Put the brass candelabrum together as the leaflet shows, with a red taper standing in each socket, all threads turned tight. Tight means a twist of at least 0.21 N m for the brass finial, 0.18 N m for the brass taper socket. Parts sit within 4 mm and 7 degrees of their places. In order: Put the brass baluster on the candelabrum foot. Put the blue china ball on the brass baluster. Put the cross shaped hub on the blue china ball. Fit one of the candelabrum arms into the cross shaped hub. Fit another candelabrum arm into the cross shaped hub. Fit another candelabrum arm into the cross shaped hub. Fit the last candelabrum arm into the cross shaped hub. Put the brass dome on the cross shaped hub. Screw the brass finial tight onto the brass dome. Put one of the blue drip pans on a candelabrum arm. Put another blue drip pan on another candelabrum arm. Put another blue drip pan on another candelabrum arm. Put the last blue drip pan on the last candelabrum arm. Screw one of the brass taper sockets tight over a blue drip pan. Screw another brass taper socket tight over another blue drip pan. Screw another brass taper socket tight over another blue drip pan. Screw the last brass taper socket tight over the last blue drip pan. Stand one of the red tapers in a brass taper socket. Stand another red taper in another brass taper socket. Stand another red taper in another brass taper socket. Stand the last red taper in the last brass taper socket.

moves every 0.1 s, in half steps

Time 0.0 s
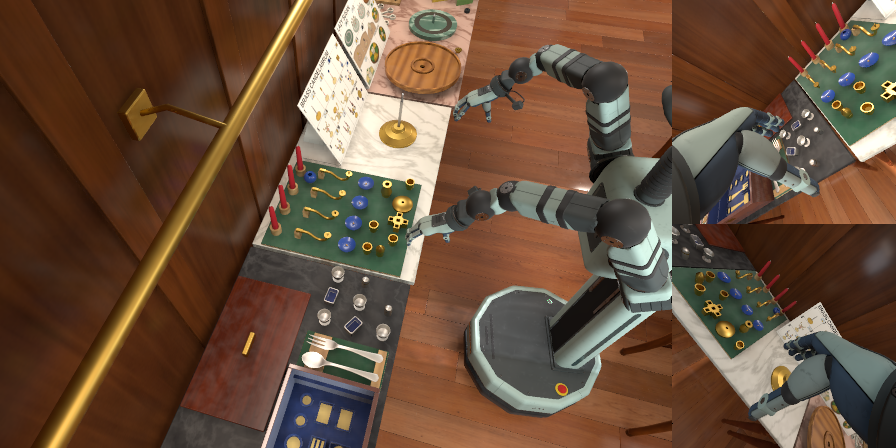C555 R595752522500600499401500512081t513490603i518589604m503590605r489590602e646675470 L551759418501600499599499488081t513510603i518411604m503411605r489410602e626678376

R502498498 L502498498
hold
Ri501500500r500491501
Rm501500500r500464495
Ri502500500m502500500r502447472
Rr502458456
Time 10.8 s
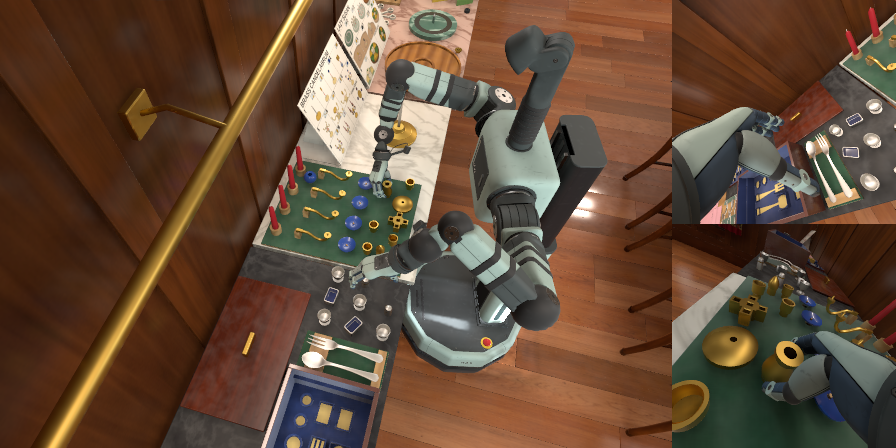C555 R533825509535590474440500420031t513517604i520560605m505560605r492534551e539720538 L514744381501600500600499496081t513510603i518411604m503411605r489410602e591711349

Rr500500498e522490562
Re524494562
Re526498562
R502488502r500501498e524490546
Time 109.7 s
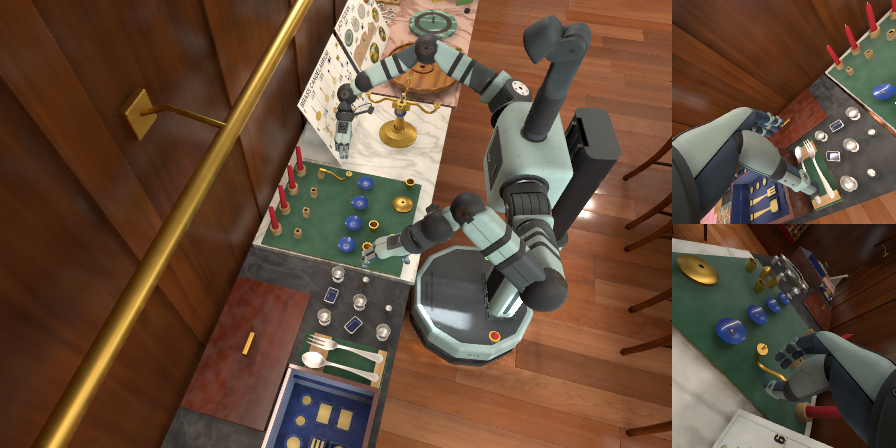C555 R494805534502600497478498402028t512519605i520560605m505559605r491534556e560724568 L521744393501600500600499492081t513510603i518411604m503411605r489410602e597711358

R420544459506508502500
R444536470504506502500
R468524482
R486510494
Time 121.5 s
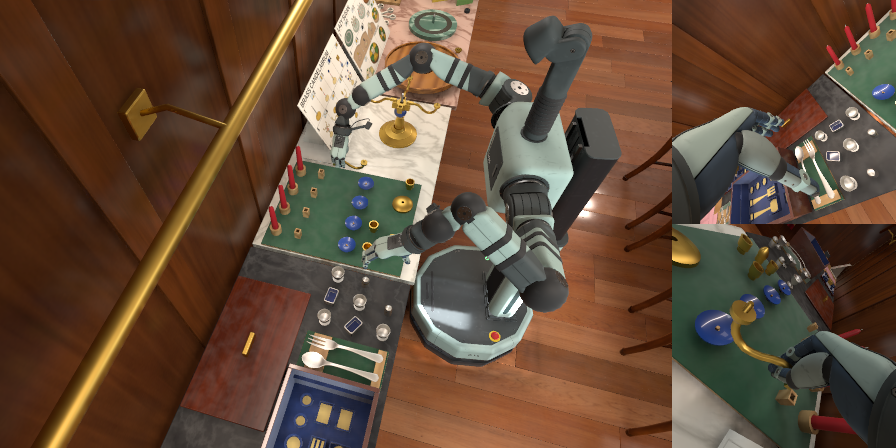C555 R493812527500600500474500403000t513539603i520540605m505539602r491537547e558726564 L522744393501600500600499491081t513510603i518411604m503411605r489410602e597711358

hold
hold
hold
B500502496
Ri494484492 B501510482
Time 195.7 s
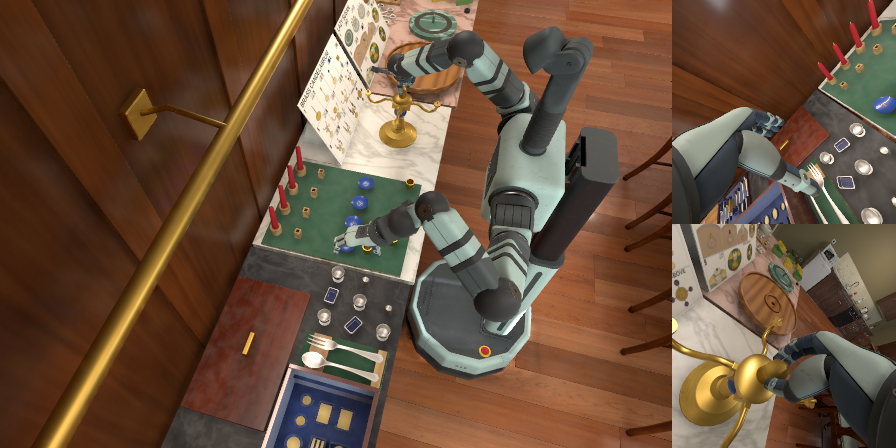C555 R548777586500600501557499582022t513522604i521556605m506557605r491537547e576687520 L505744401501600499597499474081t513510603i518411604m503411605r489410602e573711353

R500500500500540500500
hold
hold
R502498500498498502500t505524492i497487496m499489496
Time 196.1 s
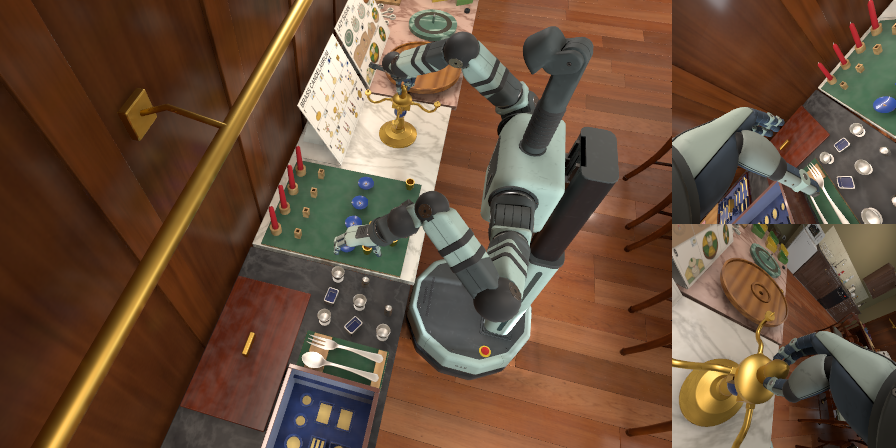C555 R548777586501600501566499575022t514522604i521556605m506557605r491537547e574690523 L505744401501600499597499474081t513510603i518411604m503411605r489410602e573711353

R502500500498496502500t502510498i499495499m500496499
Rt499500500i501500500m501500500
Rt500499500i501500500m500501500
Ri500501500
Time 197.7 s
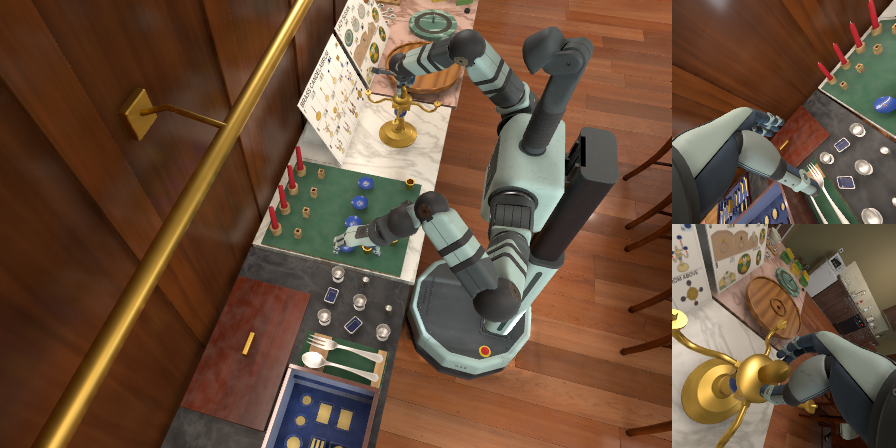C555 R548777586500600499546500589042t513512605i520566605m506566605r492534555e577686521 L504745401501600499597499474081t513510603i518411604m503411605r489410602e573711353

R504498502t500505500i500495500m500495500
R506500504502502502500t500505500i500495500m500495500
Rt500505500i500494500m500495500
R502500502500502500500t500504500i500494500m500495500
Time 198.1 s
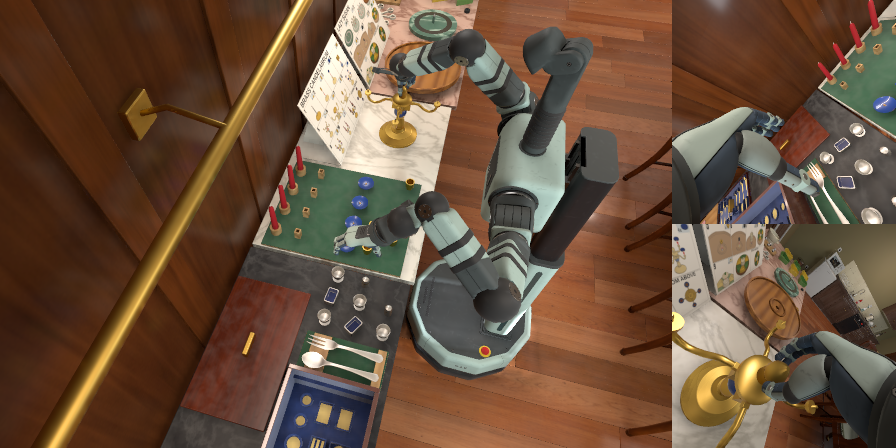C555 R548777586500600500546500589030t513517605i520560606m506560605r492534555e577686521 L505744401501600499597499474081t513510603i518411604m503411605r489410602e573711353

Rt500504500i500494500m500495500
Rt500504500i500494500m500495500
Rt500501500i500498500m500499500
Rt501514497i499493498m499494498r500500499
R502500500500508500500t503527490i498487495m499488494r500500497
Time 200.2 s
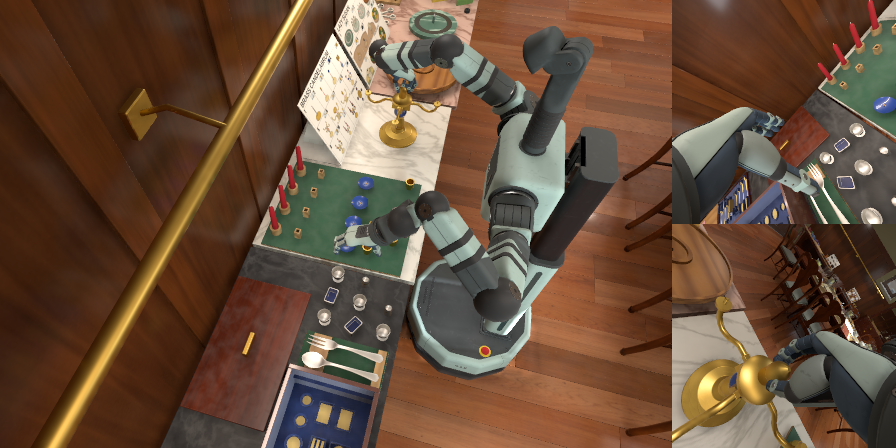C555 R548777587501600501600499504022t509522604i520555605m507557605r491536547e569701537 L505744401501600499597499474081t513510603i518411604m503411605r489410602e573712353

R502500500498538500500
R502500500500538500500t511534485m497481492
R502500498502536500500
R502500498500528500500
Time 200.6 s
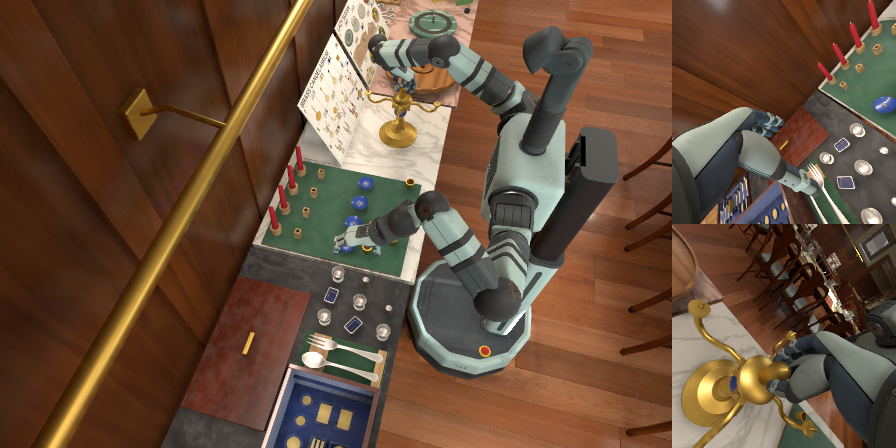C555 R548777587501600501597499477022t509522604i520555605m506557605r491536547e568705542 L505744401501600499597499474081t513510603i518411604m503411605r489410602e573712353

R502500498498518500500t513534485
R500500498500514502500
R502498498500496500500
hold
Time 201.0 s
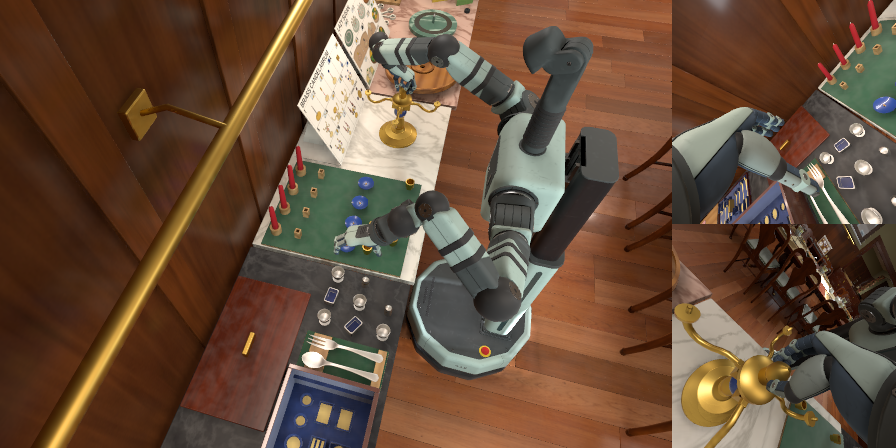C555 R548777587501600501596499470022t509521604i520555605m505557605r491536547e568705543 L505744401501600499597499474081t513510603i518411604m503411605r489410602e573712353

hold
Rt513534484
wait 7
Rt509522493i498489497m499489496
R502500500500498500500t502504499i500498499m500498499
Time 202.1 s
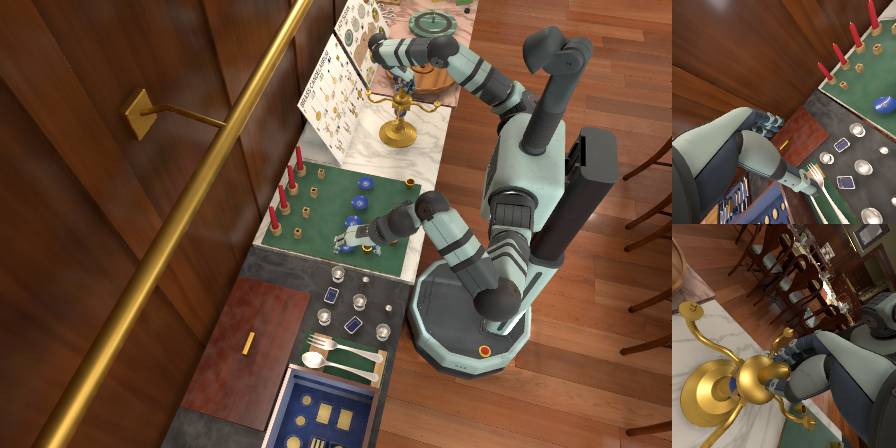C555 R548777587502600501596499472023t510521604i520555605m505557605r491536547e568705543 L505744401501600499597499474081t513510603i518411604m503411605r489410602e573711353

Rt500499500i500501500m500501500
hold
Rt501500500i499500500
Rt501500500i500501500m500501500
Rt501496500i500504500m500504500
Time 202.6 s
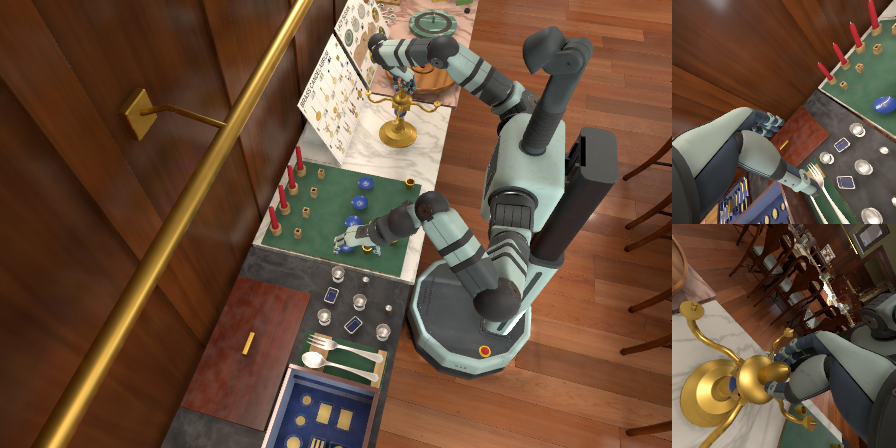C555 R548777587502600501596498473028t510519604i520558606m505560606r491536547e568705543 L505744401501600499597499474081t513510603i518411604m503411605r489410602e573712353

Rt502492500i500508500m500508500r500499503
Rt502492500i500508500m500508500r500499504
Rt501496500m500504500r500499504
Rt501499500i500502500r500499505
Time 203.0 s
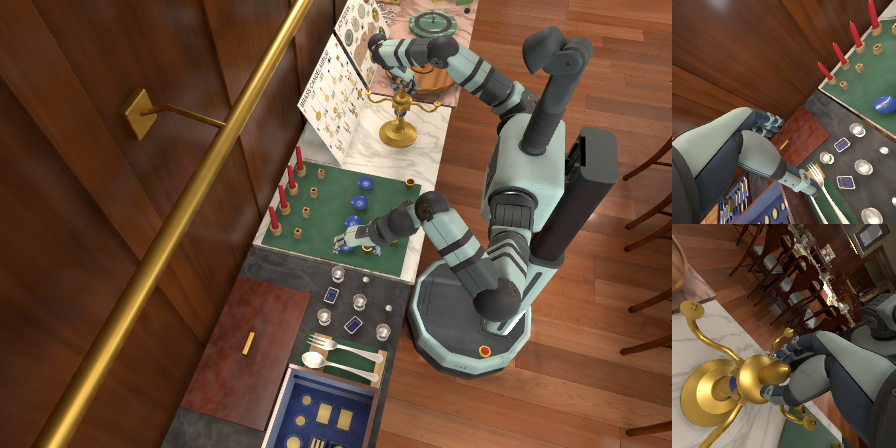C555 R548777587502600501596498473043t512512604i520566606m505567606r491535551e568705543 L505744401501600499597499474081t513510603i518411604m503411605r489410602e573712353

Rm500499500r501499504
R502496500t501499501i500501500m500501500r501499504
R502484500t500496501i500505500m500504500r500500502
R502470500t500493500i500508500m500508500
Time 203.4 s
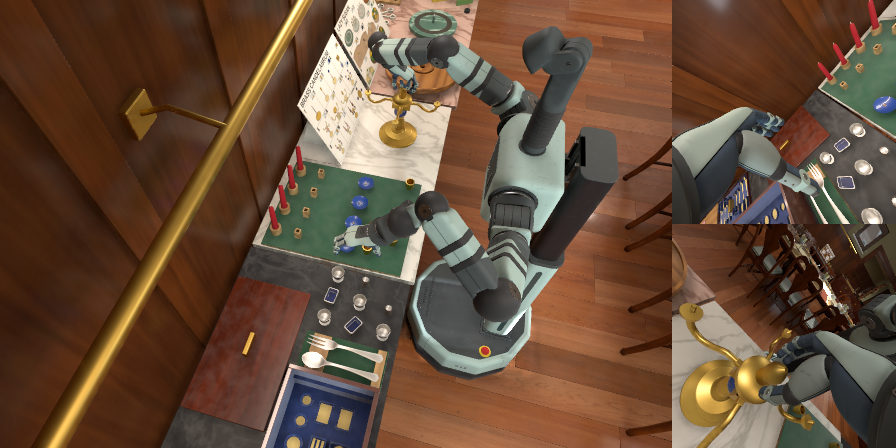C555 R548774587502600501596498473048t512509605i520569606m505569606r492534555e568705542 L505744401501600499597499474081t513510603i518411604m503411605r489410602e573712353

R504462496500498500500t500490500i500510500m500510500
R504464486500490500500i500508500m500508500
R502484454500468500500
R499506420500442500500
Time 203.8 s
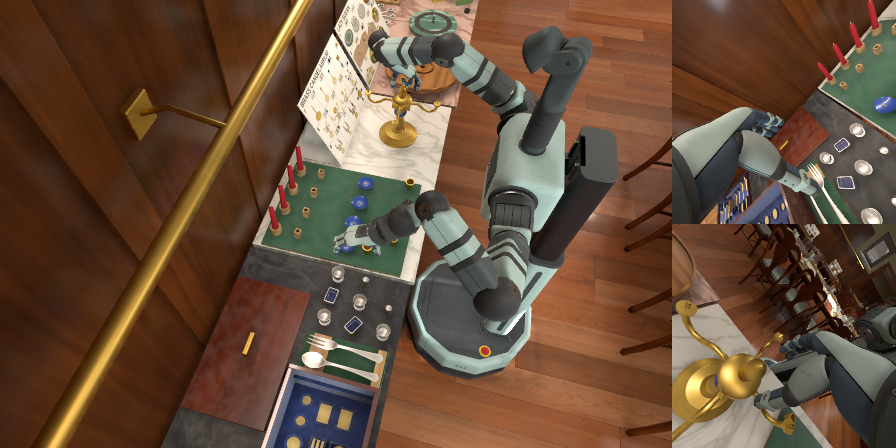C555 R548770580502600501600498490066t512500605i520578606m505579606r491534555e569699536 L505744401501600499597499474081t513510603i518411604m503411605r489410602e573712353

R495522394500424500500t500499500
R491530382500414500500
R485532382500408500500
R481534384500408500500
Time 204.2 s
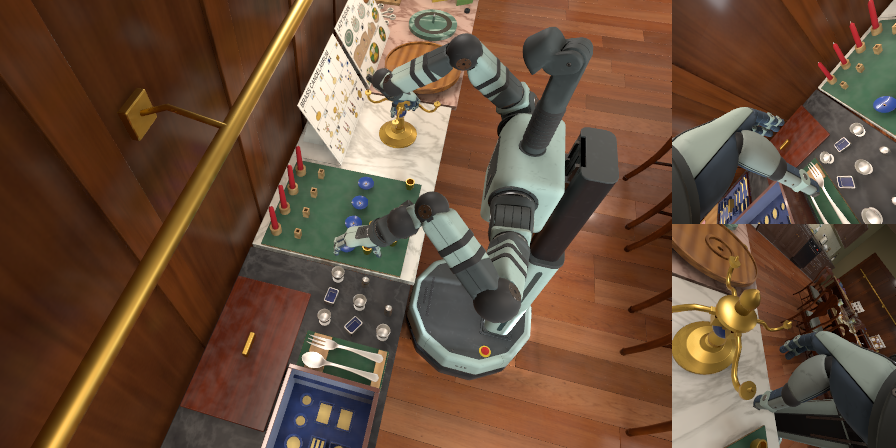C555 R545776554501600502584498554067t512500605i520579606m505579606r491534555e576688518 L505744400501600499597499474081t513510603i518411604m503411605r489410602e573711353

R477538384500408500500e517488430
R473540384500408500500e508498460
R471540386500408500500e496508482
R467538388500410500500e484516492
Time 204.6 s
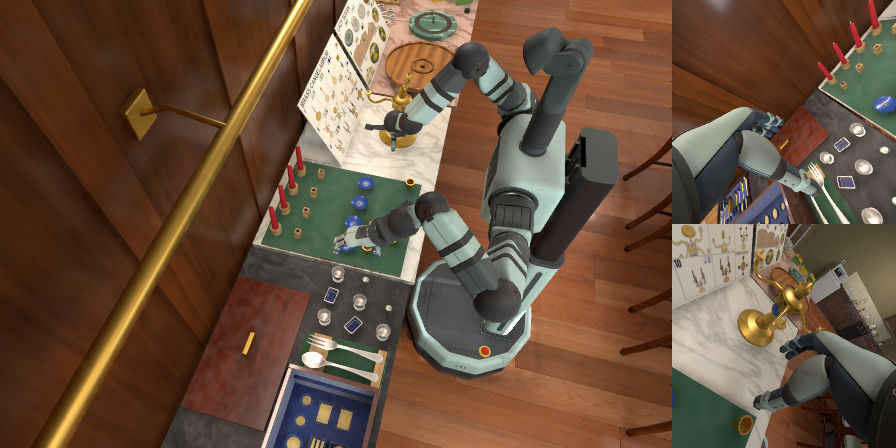C555 R539785528501600502529498596067t512499605i520579606m505579606r491534555e578687508 L505744401501600499597499474081t513510603i518411604m503411605r489410602e573711353

R463538390500410500500e472528496
R461540390500408500500e462540500
R457542390500408500500e462546496
R453542392498408500500e464548492
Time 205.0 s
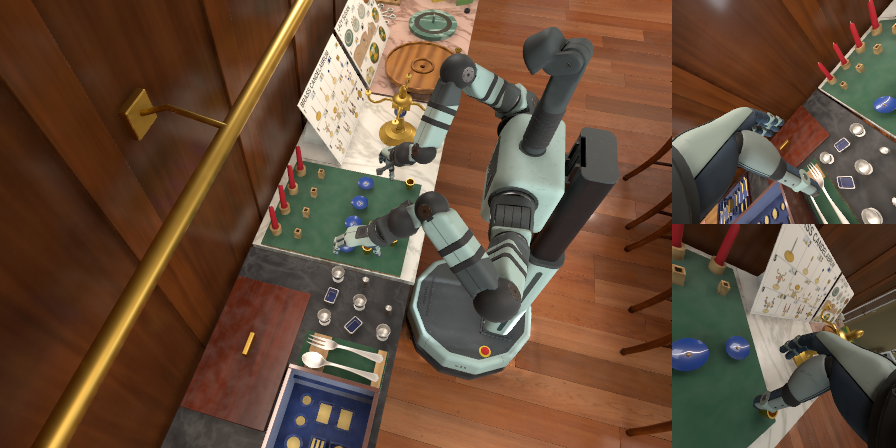C555 R530794504500600502461498592067t512499605i520579606m505579606r491534555e571695507 L505745401501600499597499474081t513510603i518411604m503411605r489410602e573711353

R449540394498408502500e466548492
R447540396498408502500e466552498
R445542398500408502500e464558510
R441544400498410502500e462566524
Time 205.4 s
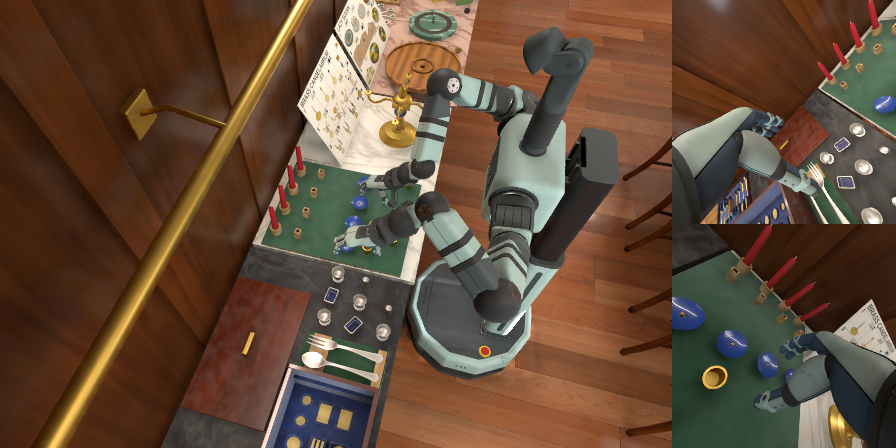C555 R519803480499600501410499545067t512499605i520579606m505579606r491534555e564706507 L505744401501600499597499474081t513510603i518411604m503411605r489410602e573711353

R435544402498410502500e470560524
R433544407498412502500e474562524
R433540415498418502500e478560518
R435538426498426502500e480564508
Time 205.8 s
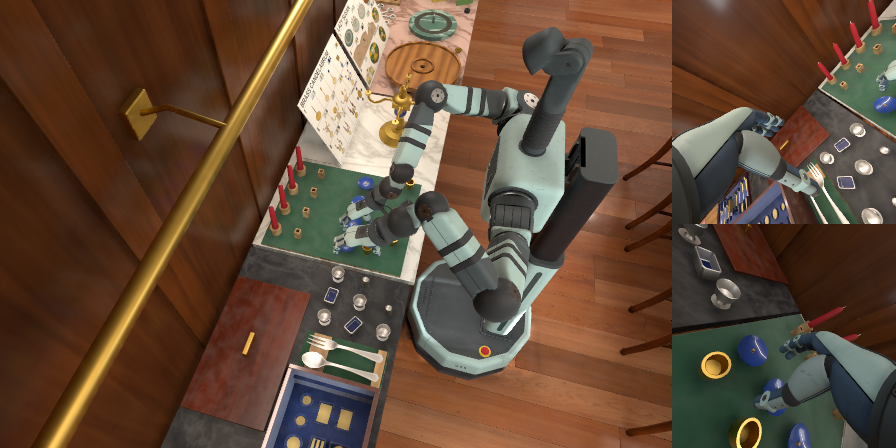C555 R505813459499600499401499483067t512500605i520579606m505579606r491534555e558719511 L505744401501600499597499474081t513510603i518411604m503411605r489410602e573711353

R452530446498442502500e486556506
R468522468498464502500e492542498
R484510486498482502500e496524498
Re498510498
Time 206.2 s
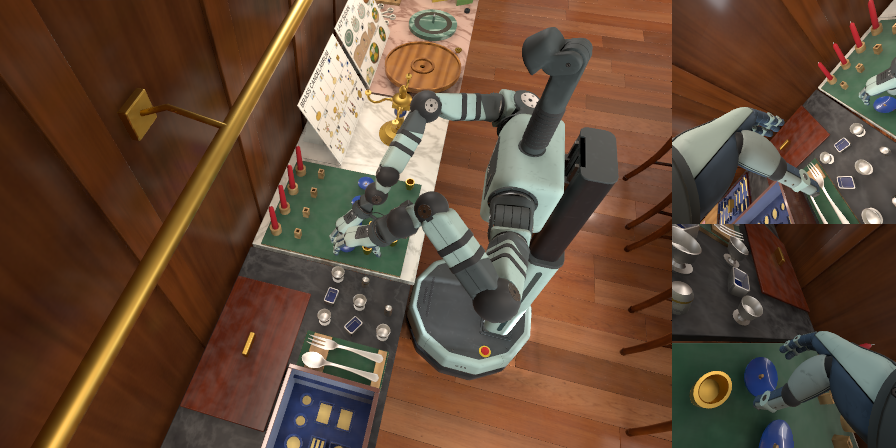C555 R498817452498600498408497460067t512500605i520579606m505579606r491534555e556728511 L505745401501600499597499474081t513510603i518411604m503411605r489410602e573711353

hold
hold
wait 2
R502500504
hold
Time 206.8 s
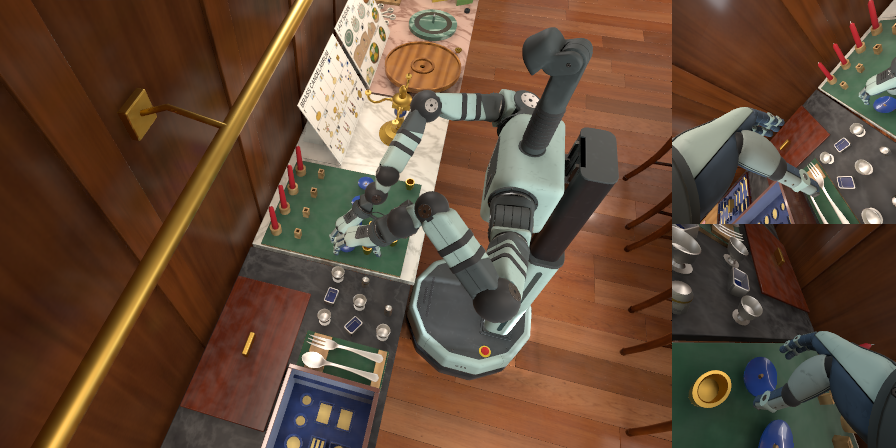C555 R498817452498600498408497460067t512500605i520579606m505579606r491534555e556728511 L505744401501600499597499474081t513510603i518411604m503411605r489410602e573711353

hold
hold
R502516502e496522502
R502534502e494542506
R502534502
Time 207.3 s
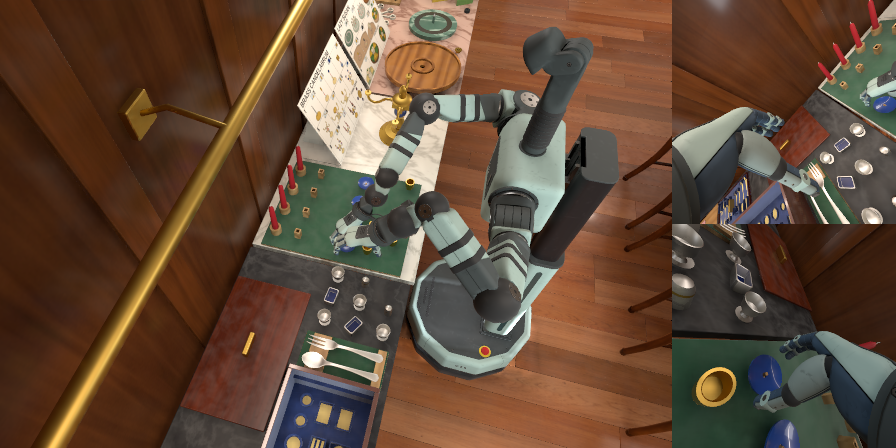C555 R498820452498600498408497460067t512500605i520579606m505579606r491534555e555732512 L505744401501600499597499474081t513510603i518411604m503411605r489410602e573711353

R502526502
R502512500500500500500
hold
hold
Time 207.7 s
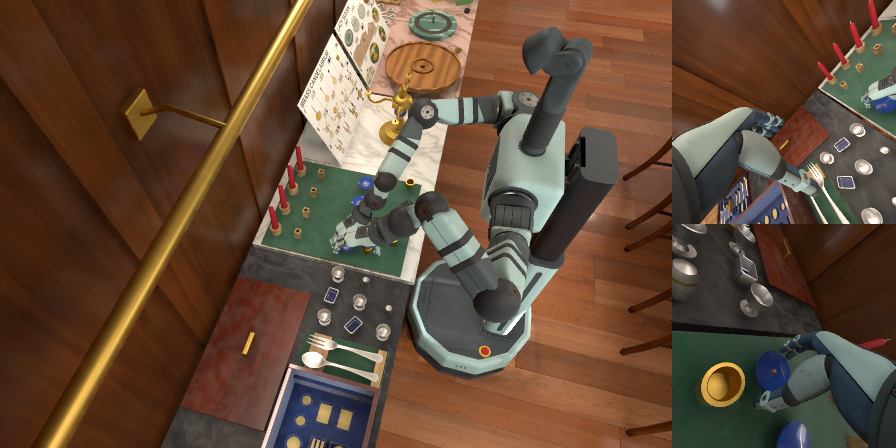C555 R498824452498600498408497460067t512500605i520579606m505579606r491534555e555735512 L505744401501600499597499474081t513510603i518411604m503411605r489410602e573711353

hold
R502500502m500499500
R502502500t500503500i500496500m500496500
Rt500507500i500493500
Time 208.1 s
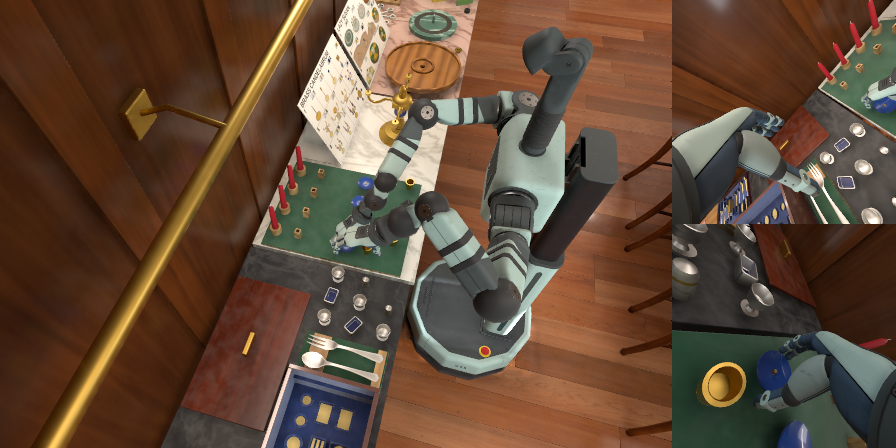C555 R498825452498600498408497460063t512501605i520576606m505576606r491534555e555735512 L505744401501600499597499474081t513510603i518411604m503411605r489410602e573711353

Rt500509500i500496500m500496500
Rt500502500i500497500m500495500
Rt500502500i500497500m500495500
Rt500502500
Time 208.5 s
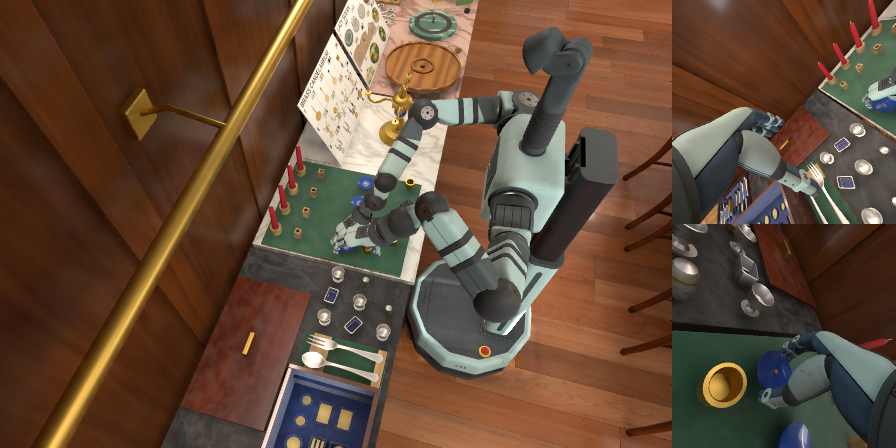C555 R498825452498600498408497460053t512506605i520572606m505571606r491534555e555735511 L505744401501600499597499474081t513510603i518411604m503411605r489410602e573711353

Rt500499500i500501500m500499500
Rt500501500i499500500m500499499r500500499
Rr500500498
Rt500502500i500499500m500498500r500500497
Rm500498500
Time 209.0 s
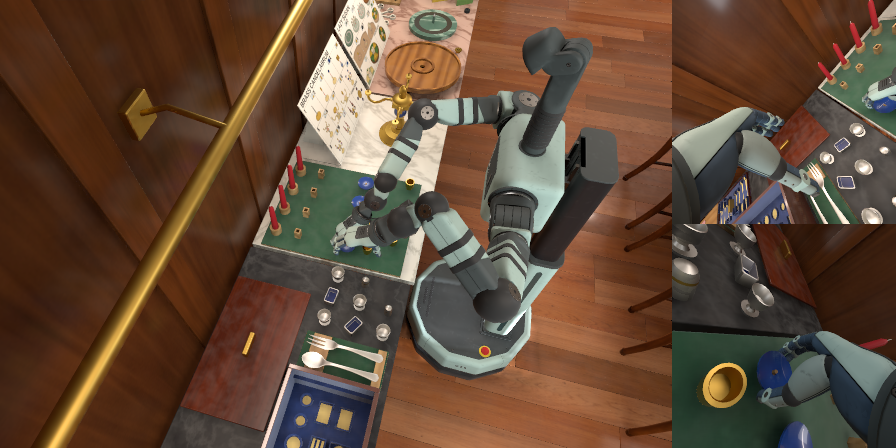C555 R498825452498600498408497460054t513506605i520573606m505572605r491534553e555735511 L505744401501600499597499474081t513510603i518411604m503411605r489410602e573711353

Rr500501498
hold
hold
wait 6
R504486502
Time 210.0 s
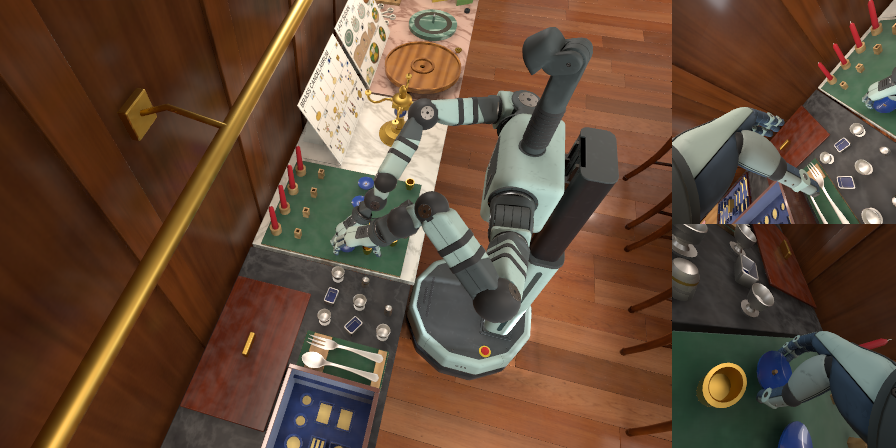C555 R498824452498600498408497460054t513506605i520572606m505571605r491535552e555735511 L505744401501600499597499474081t513510603i518411604m503411605r489410602e573711353

R504472506
R506462528
R510458558
R515454588
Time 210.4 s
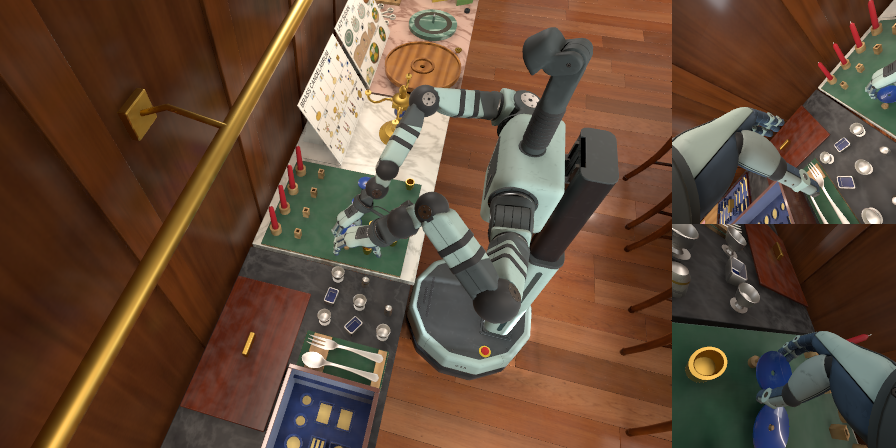C555 R500816461498600498408497460054t513506605i520572606m505571605r491535552e555728518 L505744400501600500597499474081t513510603i518411604m503411605r489410602e573711353

R519452608e519452598
R521452616
R521454618
R519454618
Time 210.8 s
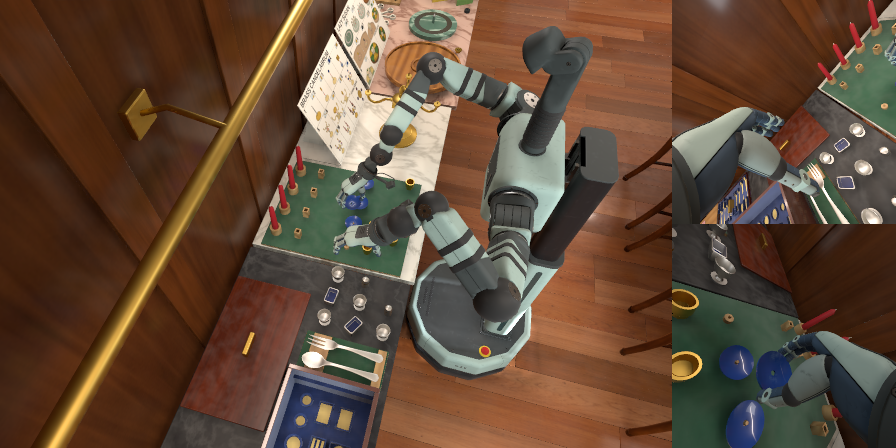C555 R503806486498600498408497460054t513506605i520572606m505571605r491535552e561717540 L505744401501600499597499474081t513510603i518411604m503411605r489410602e573711353

R519454618
R521456618e561474588
R521458620e565482582
R521458620e567484573
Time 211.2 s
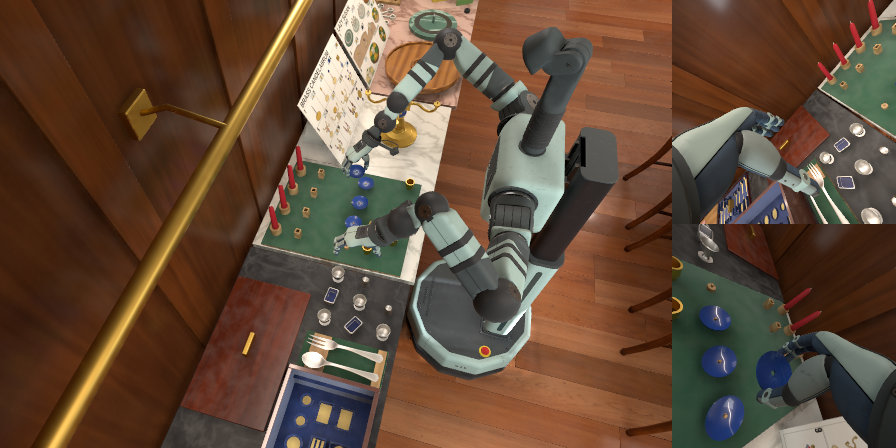C555 R506797513497600498408497460054t513506605i520572606m505571605r491535552e575711559 L505744401501600499597499474081t513510603i518411604m503411605r489410602e573712353

R521458620
R521462620
R519462620
R519460620
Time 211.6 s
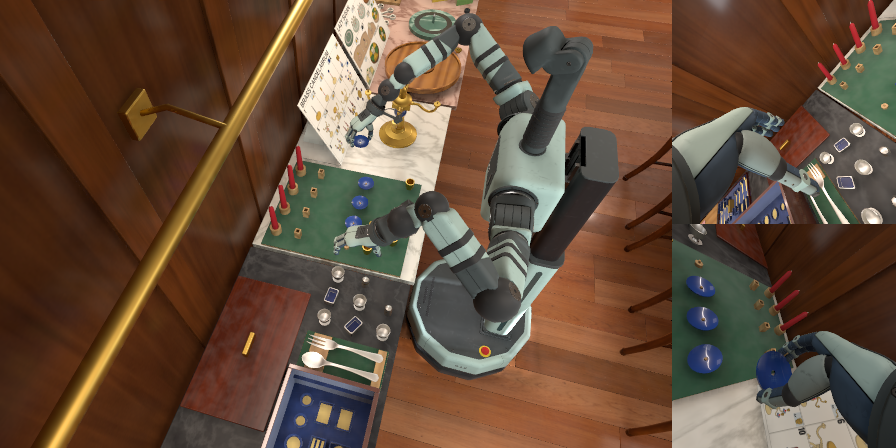C555 R510788539497600498408497460054t513506605i520572606m505571605r491535552e590708573 L505744401501600499597499474081t513510603i518411604m503411605r489410602e573711353

R521462620
R521464620e550504528
R519466620e540508522
R521468622500500498500e530508516
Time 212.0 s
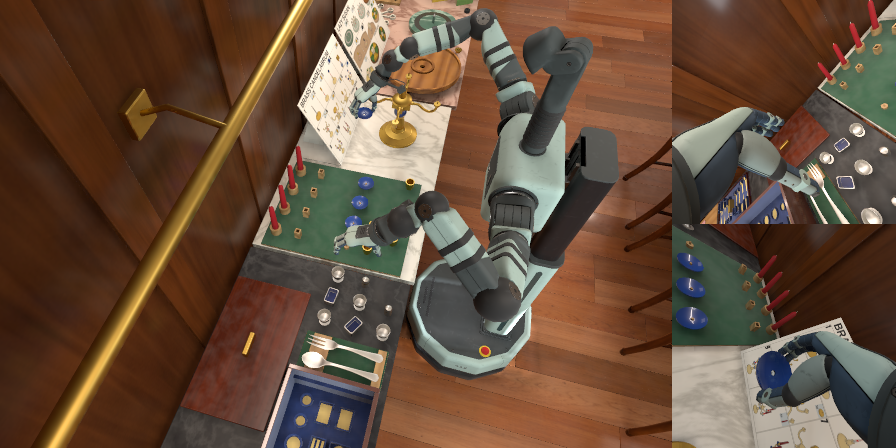C555 R513781566498600498408497460054t513506605i520572606m505571605r491535552e602708579 L505744401501600499597499474081t513510603i518411604m503411605r489410602e573712353

R521470620e518506510
R519474616e506506506
R517482606502500500500e496510504
R515498576
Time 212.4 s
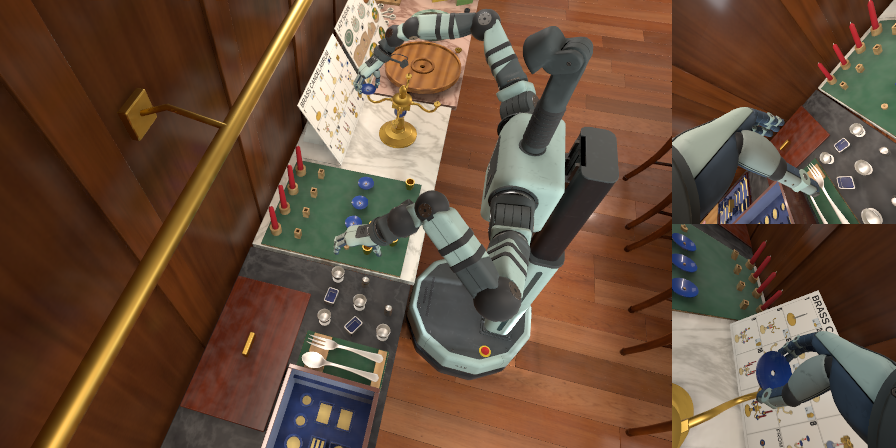C555 R516776590498600499408498460054t513506605i520572606m505571605r491535552e605710582 L505744401501600499597499474081t513510603i518411604m503411605r489410602e573711353

R510508546
R504506522
hold
hold
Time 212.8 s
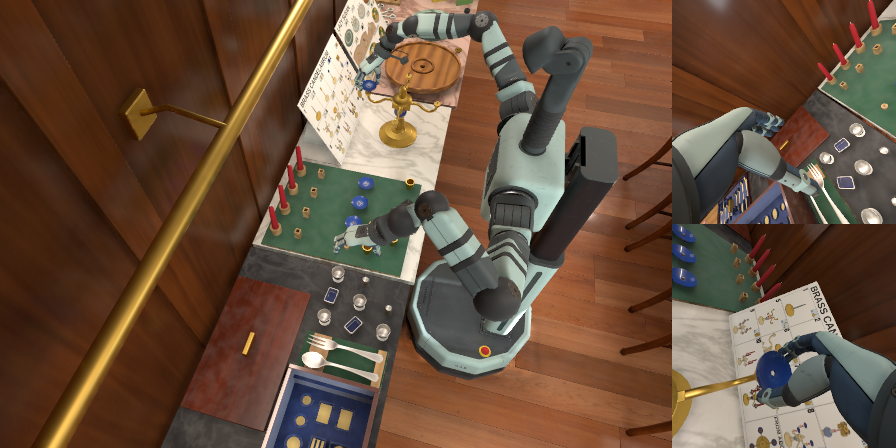C555 R517777595498600499408498460054t513506605i520572606m505571605r491535552e604712582 L505744401501600499597499474081t513510603i518411604m503411605r489410602e573712353

hold
hold
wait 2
R502498496
hold
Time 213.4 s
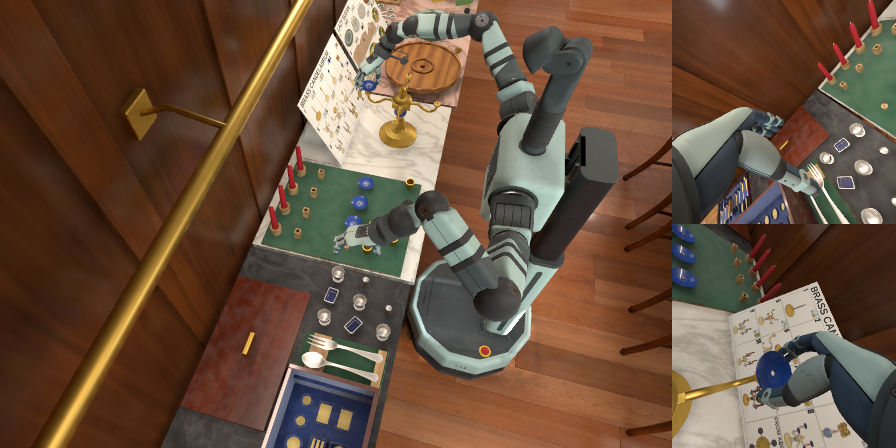C555 R517777594498600499408498460054t513506605i520572606m505571605r491535552e604712582 L505744401501600499597499474081t513510603i518411604m503411605r489410602e573712353

hold
hold
R502502498498500496500
R500508496496500494500
R500510496
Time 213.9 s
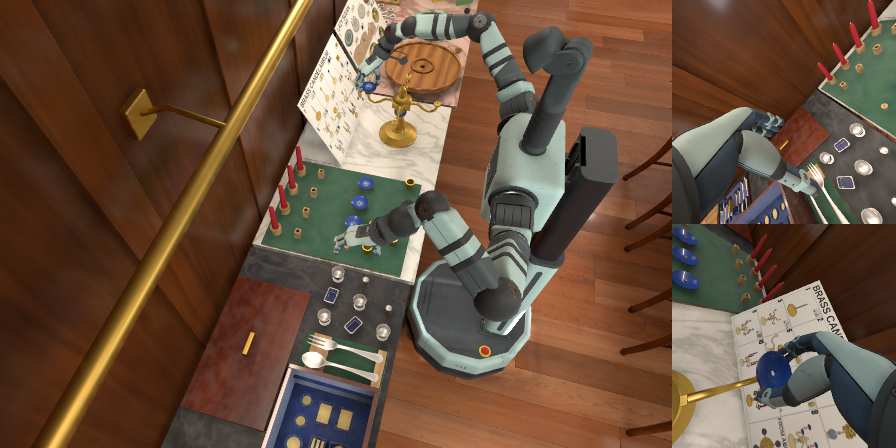C555 R516779594501600498408500460054t513506605i520572606m505571605r491535552e603712581 L505744401501600499597499474081t513510603i518411604m503411605r489410602e573711353

R502510498
R504510500
R504508500
R502510500
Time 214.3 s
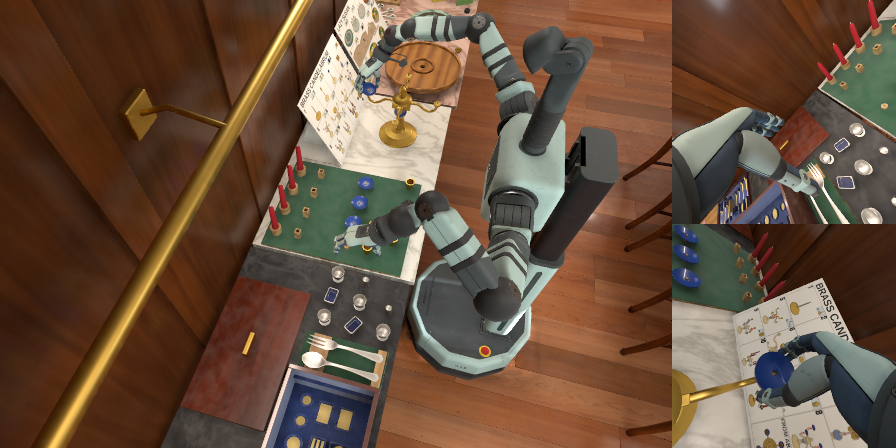C555 R517781594501600497408500460053t512506605i520572606m505570605r491535552e603713582 L505744401501600499597499474081t513510603i518411604m503411605r489410602e573712353

R500510498
Rt500502500i500499500m500499500
hold
R504498500
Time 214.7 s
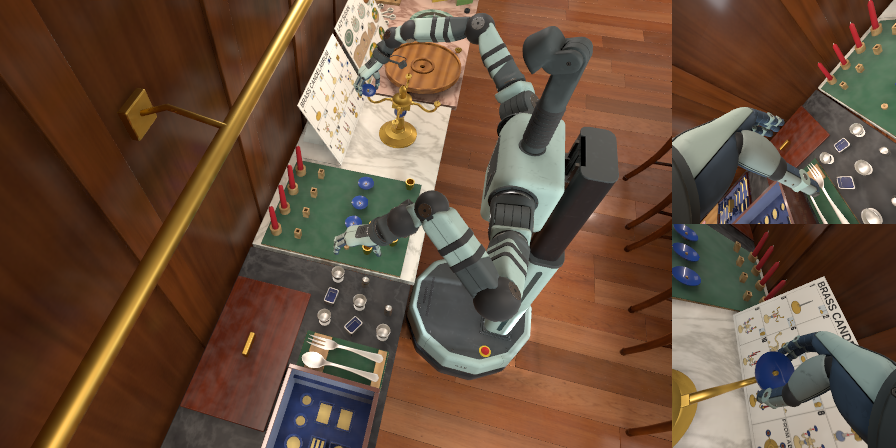C555 R517782593501600497408500460053t512506605i520572606m505570605r491535552e602714582 L505744401501600499597499474081t513510603i518411604m503411605r489410602e573712353

Rm500499500
hold
Ri500498500
Rt500502500
hold
Ri500499500
Rt500501500
Rt500499500i500501500m500501500
hold
